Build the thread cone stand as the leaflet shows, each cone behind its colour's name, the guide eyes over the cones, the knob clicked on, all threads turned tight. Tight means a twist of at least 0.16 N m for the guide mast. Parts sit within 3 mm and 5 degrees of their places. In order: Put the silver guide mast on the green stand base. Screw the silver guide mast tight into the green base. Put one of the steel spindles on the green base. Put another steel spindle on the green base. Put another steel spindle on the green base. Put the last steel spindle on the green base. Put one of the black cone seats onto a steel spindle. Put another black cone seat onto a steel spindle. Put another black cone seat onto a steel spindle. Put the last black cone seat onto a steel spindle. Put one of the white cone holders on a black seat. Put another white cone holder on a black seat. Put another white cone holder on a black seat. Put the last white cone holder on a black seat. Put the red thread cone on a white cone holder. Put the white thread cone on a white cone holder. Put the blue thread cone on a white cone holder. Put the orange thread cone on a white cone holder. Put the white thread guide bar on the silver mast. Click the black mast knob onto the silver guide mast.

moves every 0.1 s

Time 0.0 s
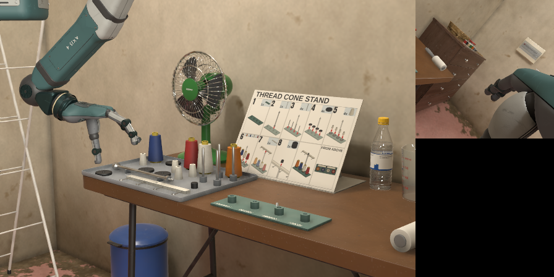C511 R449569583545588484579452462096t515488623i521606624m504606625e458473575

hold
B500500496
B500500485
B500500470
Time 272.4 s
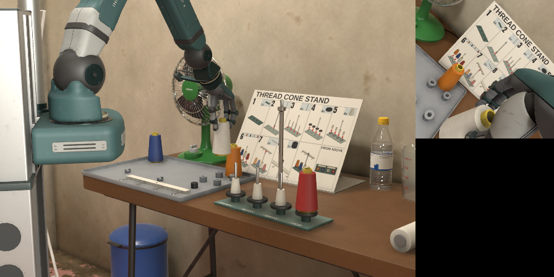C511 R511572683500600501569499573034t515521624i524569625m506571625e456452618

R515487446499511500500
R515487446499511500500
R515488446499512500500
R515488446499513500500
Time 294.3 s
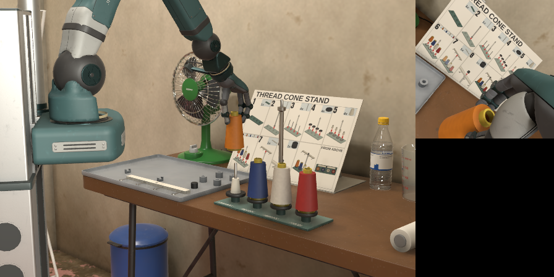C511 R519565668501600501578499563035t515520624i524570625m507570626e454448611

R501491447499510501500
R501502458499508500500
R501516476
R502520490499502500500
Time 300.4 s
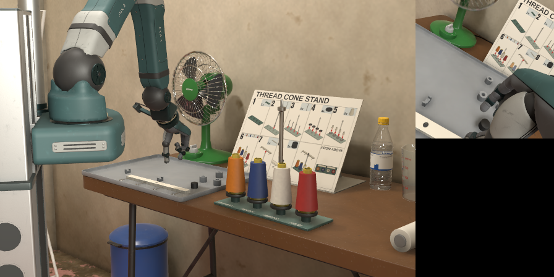C511 R475598690484597518572499569023t515520625i515572625m506543574e455462639

R459520533505496506500t500502500i500498500m500501500
R468522525504497504500t500507499i500494499m500500499
R480522515502498503500t500500501i499503500m500500501
R490515507t500499500m500500501
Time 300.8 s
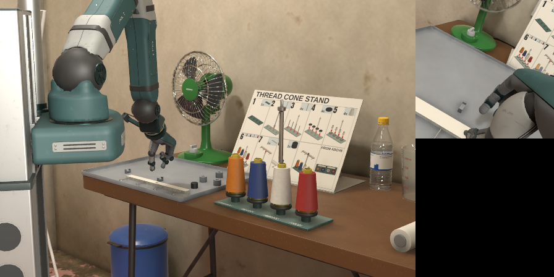C511 R462607701476595522569500573017t515524624i515568625m506543573e452471650

hold
R499500500501500500500
hold
hold
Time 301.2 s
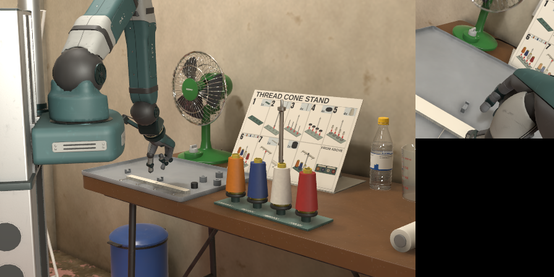C511 R462608701476595522569500573020t515523624i515571625m506544574e451473651

R499512500
R499524500
R500528500
R501524500
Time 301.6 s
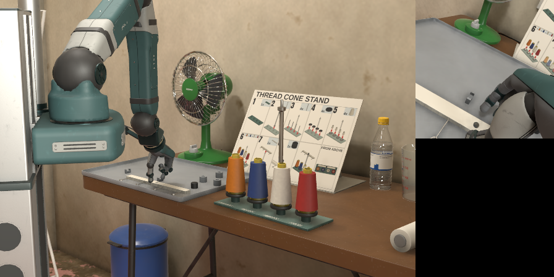C511 R461617701476595522569500573020t515523624i515571625m506544574e453479656

R500514499
hold
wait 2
Rt500504500i500496500
hold
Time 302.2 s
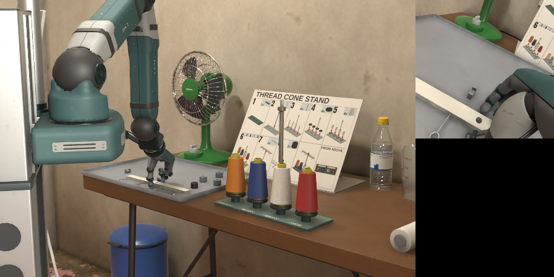C511 R461619701476595522569500573020t515523624i515571625m506544574e454483658

Rt500504500i500496500
Rt500504500i500496500
Rt500504500i500496500
Rt500499500i500496500
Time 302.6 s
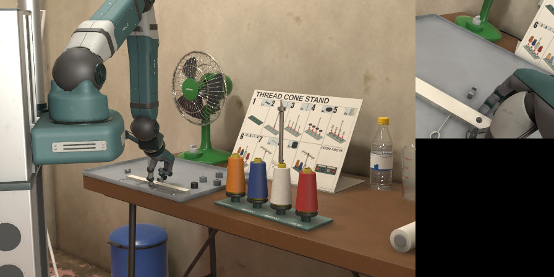C511 R461619701476595522569500573014t516526624i515565625m506544574e454483658

Ri500496500
Ri500496500
Ri500495500
Ri501495500
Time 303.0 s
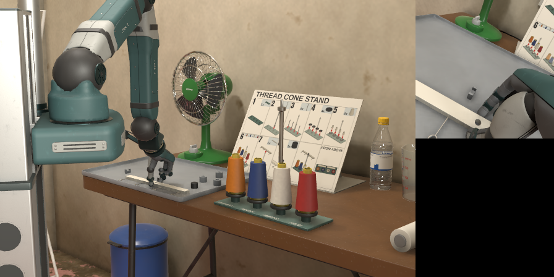C511 R461619701476595522569500573013t516525624i515561626m506544574e454483658

Ri500497500
Rt500504500i501497499
Rt500509498i501494497m500500497
Rt500512498i501491497
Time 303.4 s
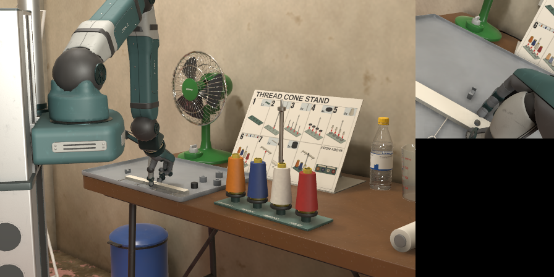C511 R461619701476595522569500573011t516526624i516559625m506544573e454483658

Rm500500497
Ri501491497m500500497
Ri502490497m500500497
Rm500500497
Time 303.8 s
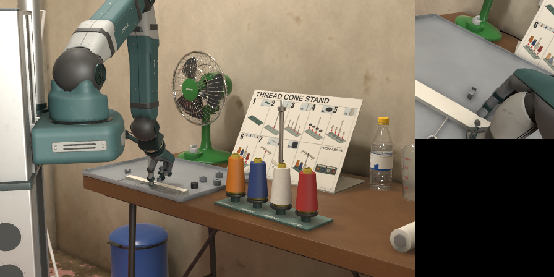C511 R461619701476595522569500573010t516526624i516558625m506544569e454483658

hold
R502494500t500511497m500500497
R503480499500501500500
R510468493500503500500t501509498i501492497m500500497
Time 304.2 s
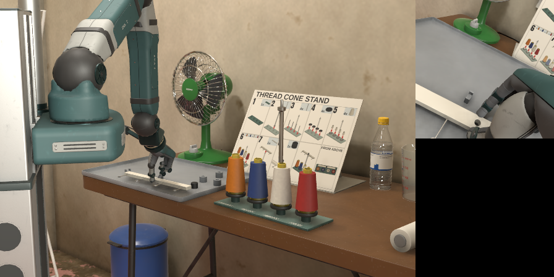C511 R462614701476594523569500572010t515527624i516559625m506544566e453479656

R520461486500506500500t501506499i500495498m500500497
R528461480500508500500t501507499i500494498m500501498
R532463478500509500500i501492498
R533465476500510500500t501509498
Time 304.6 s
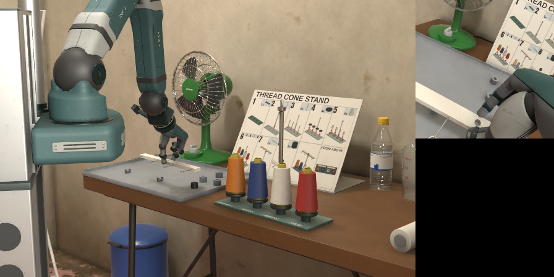C511 R474598693479594525577500563011t515527624i516559626m506545563e455465642

R534465476500511500500t501510498i501490497
R535465475500511500500t501511497
R535465475499510500500i502490496m500500499
R535465475499510500500
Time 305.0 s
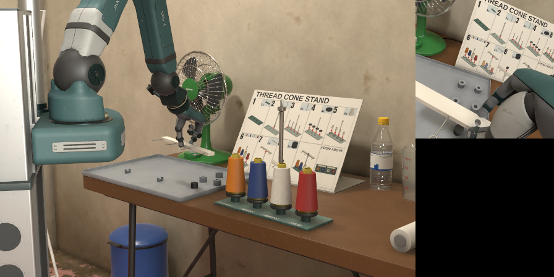C511 R486585684483594528585500552010t515527624i516559625m506545563e454454626

R535465475500511500500
R535465475500511500500
R536465475500511500500
R536464475499510499500
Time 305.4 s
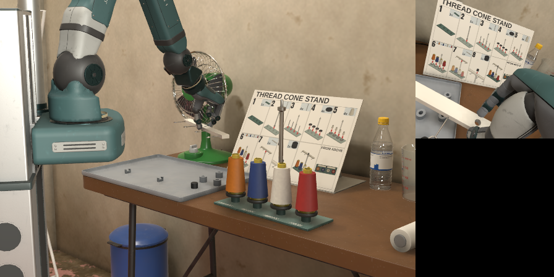C511 R499571675487594531592500538010t515527624i516559625m507545562e449447611

R536464475499510500500
R535465474500510500500
R536465474500510500500
R536465475500510500500
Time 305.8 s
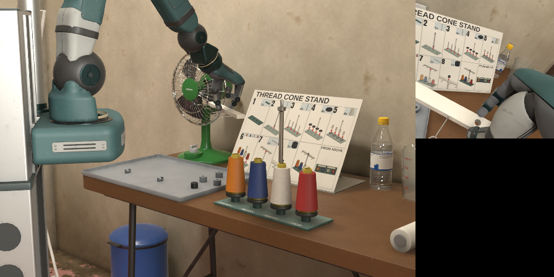C511 R515554664492594532597500523010t515527624i516559625m507545562e443444601

R536464475500510500500
R536464474500509499500
R536464474499509499500
R536465474499509500500
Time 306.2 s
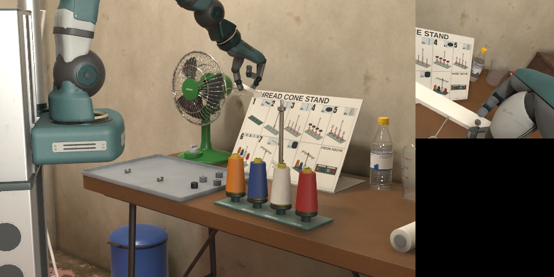C511 R530540654497594533600500509010t515527624i516559625m507545562e438443595

R535466474500509500500
R536471474500509500500
R537481473500509500500t502510497i501490497
R532500476500507500500
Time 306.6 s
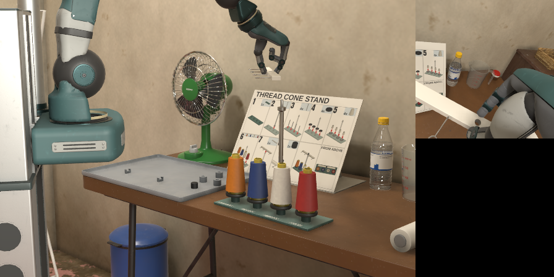C511 R544530644501594533600501496010t516527624i516559625m507545562e440443594

R522521483500505499500
R512532490
R505533495
R501523497
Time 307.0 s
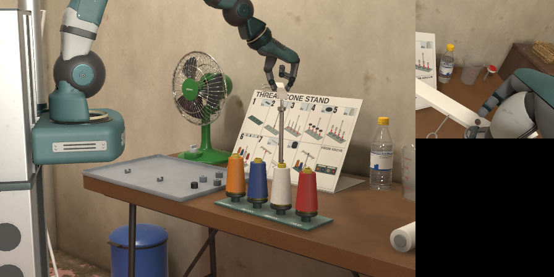C511 R549542641502595533600500493010t516527624i516559625m507545562e448444597

R500511498500500500500t500506499i501493498
Rt500504500i500495499m500500501
Rm500500503
R500500500i501495499m500499503
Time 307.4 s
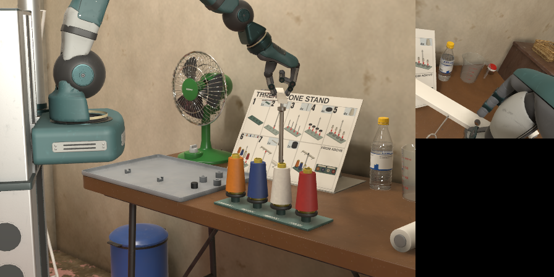C511 R549543640502595533600500493011t516527624i516560626m507545563e450445597

Rm500499503
hold
R501500500
R502502500
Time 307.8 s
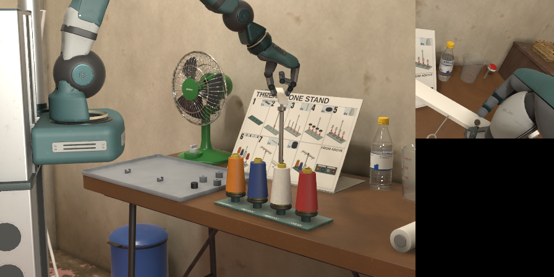C511 R549544640502595533600500493010t516527625i516560626m507544566e450445597

R503504500
R502505500
R500505500
R499505499
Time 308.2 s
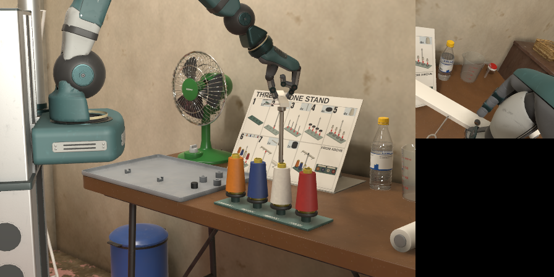C511 R549546640502595533600500493010t516527625i516560626m507544566e452445598

R500505499
R500505500
R500505500
R500505500
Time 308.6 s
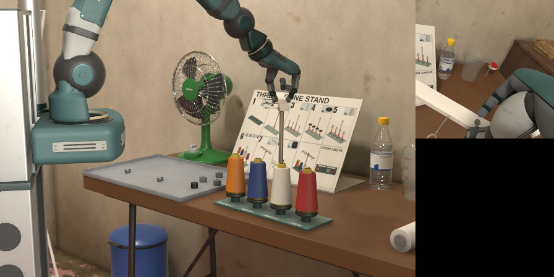C511 R549548640502595532600500493010t516527625i516560626m507544566e453446598

R500505500
R500505500
R500504500
hold
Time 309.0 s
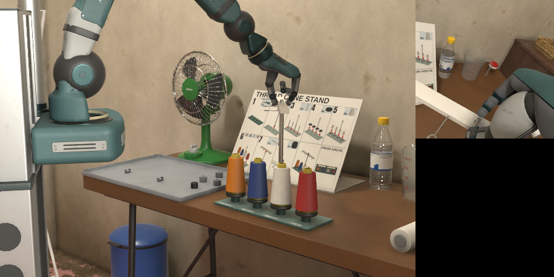C511 R549550640502595532600500493010t516527625i516560626m507544566e454446599

hold
hold
R500500500497497500500
R500500501494493500500
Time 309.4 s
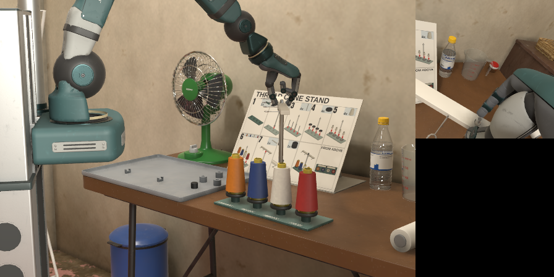C511 R549550640501595530600500496010t516527625i516560626m507544566e454446599

R500501502492491500500
R500500502492489500500
R500500502491489499500
R500500502491488499500
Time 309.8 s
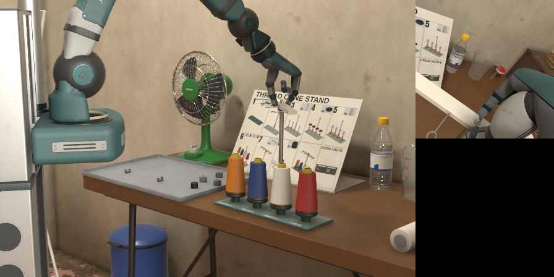C511 R549550641498598518599499512010t516527625i516560626m507544566e455447600

R500500502491488499500
R500500503492488499500
R499500503492488498500
R499500502492488498500
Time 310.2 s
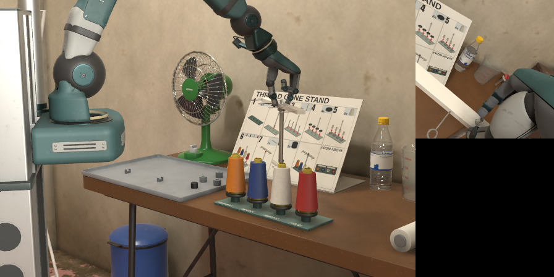C511 R549550641499600505596500529010t516527625i516560626m507544566e456447600

R499500502492488497500
R499501502493489497500
R499501502493489497500
R499500502493488497500
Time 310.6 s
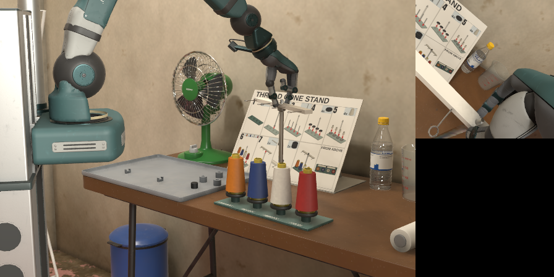C511 R549550641503600495590500545010t516527625i516560626m507544566e456447601

R499500502493488496500
R499500502493488496500
R498501502493488495500
R498501502493488495500
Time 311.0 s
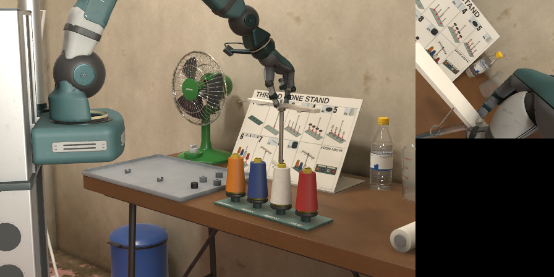C511 R549550642511598485580500560010t516527625i516560626m507544566e456447601

R498501501493488495500
R498500501493489495500
R498500501495490495500
R499501501496492496500
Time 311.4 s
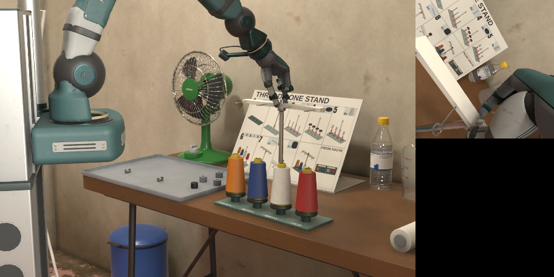C511 R549550642520596480571500570010t516527625i516560626m507544566e455447601

R499501501498496497500
R500500500499498499500
R500500500
hold
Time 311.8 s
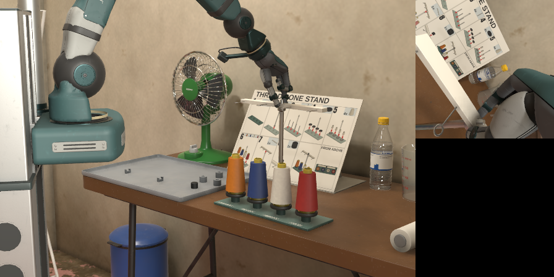C511 R549550642523595478568500573011t516526625i516560626m507544566e454447601

Rt500504499i500496499
Rt500501500i500499500
Rt500499500i500501500
Rt500497500i500503500
Rt501495500i500505500
Rt500493500i500511500m500500502
Rt499498500i499508500m500501504
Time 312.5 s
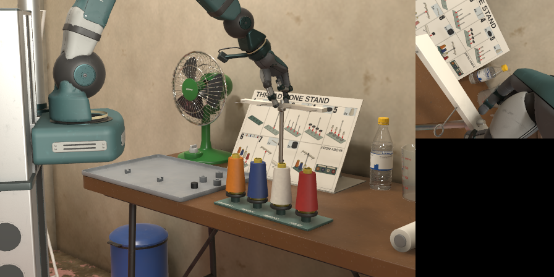C511 R549550642523595478568500573021t516520625i516569626m507544568e455447601

Rt499501500m500501504
Rm500501503
Rm500500502
R500497500m500500502
R499485501
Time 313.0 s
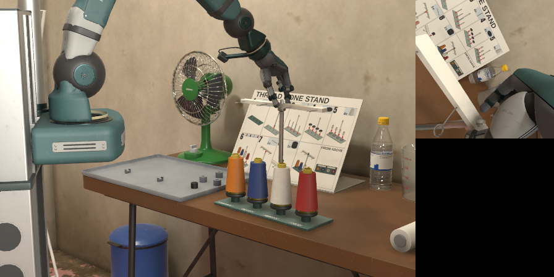C511 R549550642523595478568500573021t515522625i515571626m507544572e454447601

R497471503501500500500m499500502
R488462510502500501500
R478464518503499502500m500499501
R469481526504498504500m500499501
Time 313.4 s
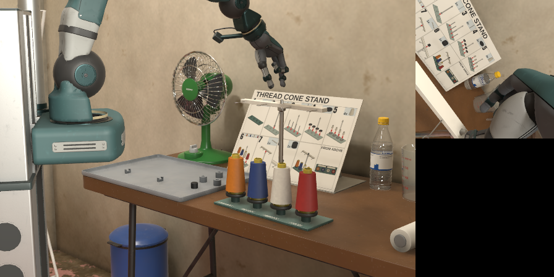C511 R544536646522596481568499573021t515522625i515571626m506544574e445444598

R463502532504497504500
R461516535504496505500
R460521536505496505500
R460523536505496505500
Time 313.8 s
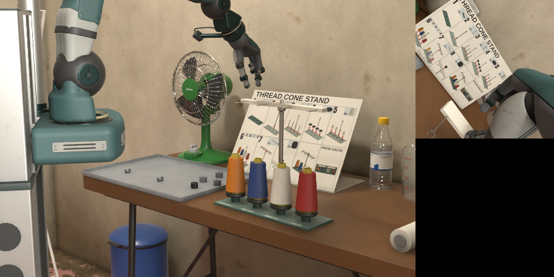C511 R529540660517598488564498577020t515522625i515571626m506543574e441443598

R460524536504496505500
R460524536504496506500
R461525536504496505500
R463528534504496505500
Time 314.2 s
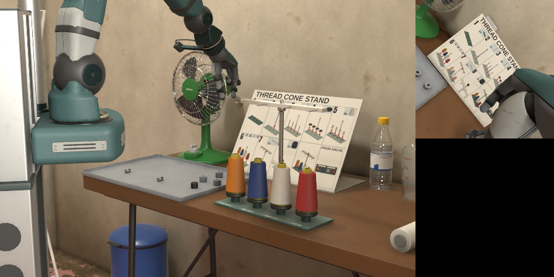C511 R513550674511599494560499580020t515522625i515571626m506543574e443444603

R465531532503496505500
R468534529503497505500
R471537525503497504500
R475539522502497503500
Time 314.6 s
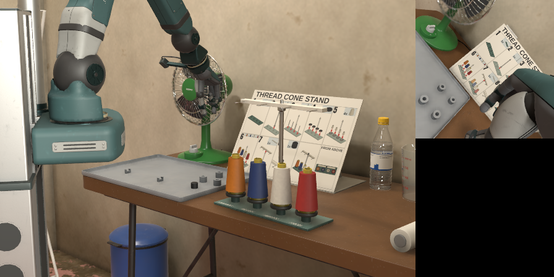C511 R500564685505600498556499583020t515522625i515571626m506543574e447447613

R478541519502498503500
R482542516502499503500
R485543512501499502500
R489543509501499501500
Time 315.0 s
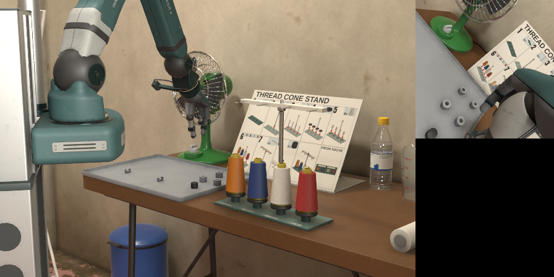C511 R493579691501600499555500584020t515522625i515571626m506543574e453454626

R491542507501499501500
R494541505
R496540503
R498537501
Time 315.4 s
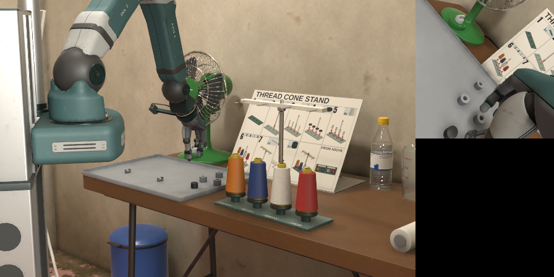C511 R490599694500600500553500585020t515522625i515571626m506543574e460465639

R499531500
R499518500
R500506500
hold
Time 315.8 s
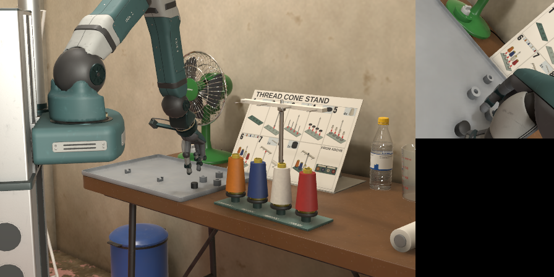C511 R490607694500600500553500585020t515522625i515571626m506543574e463471644

hold
R500512500
R500523500
R500527500
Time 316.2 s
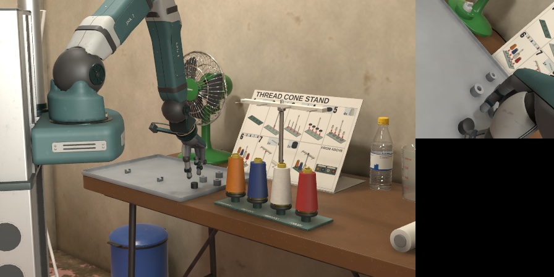C511 R490612694500600500553500585020t515522625i515571626m506543574e465475647

R500523500
R500513499
R500505500
hold
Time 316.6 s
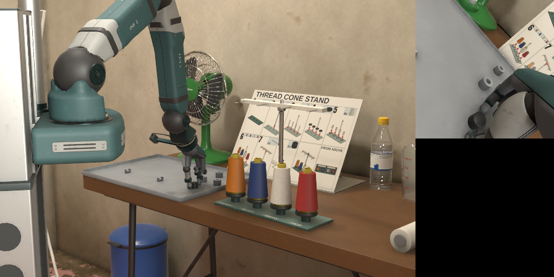C511 R490618694500600500553500585020t515522625i515571626m506543574e467480650

hold
Rt500506500i501492500
hold
Rt499506499i500492499
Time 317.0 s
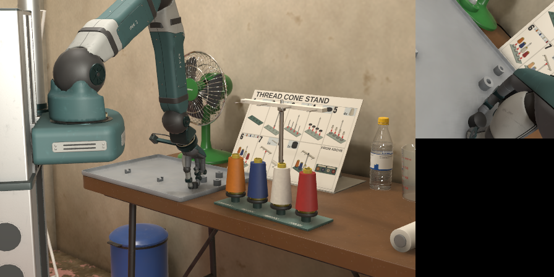C511 R490618694500600500553500585012t515527625i516564626m506543574e467480650

Rt499505499i500492499
Rt500505500i500493500
Rt501503500i501496499
Rt501508498i501492497m500500498
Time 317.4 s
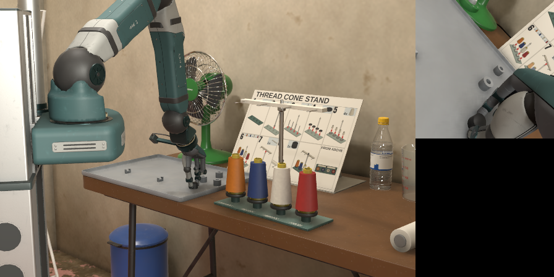C511 R490618694500600500553500585009t515528625i515561626m506543574e467480650

Rt502513496i502488495m500500497
R500497499t501513496m500500497
R501485499t501515496i502487496m500500497
R502471499m500500497
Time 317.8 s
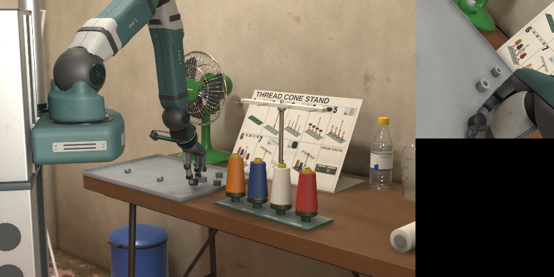C511 R490616694500600500553500585008t515529624i516560625m506544571e466478649

R507458498500501500500m500500497
R512452497500503500500
R520451495500505500500i502486495m500500497
R527453493500506500500
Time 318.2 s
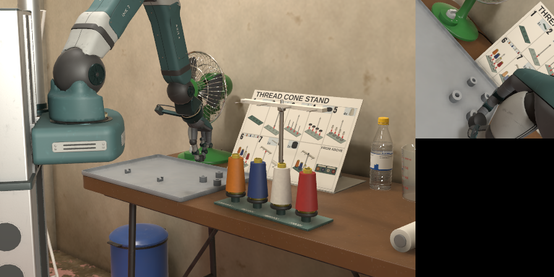C511 R496595693500600501558499582008t515529624i515561625m506544567e461464637

R534458491499507500500m500500497
R538462490499508500500
R542465490500509500500m500500497
R543467488500509500500
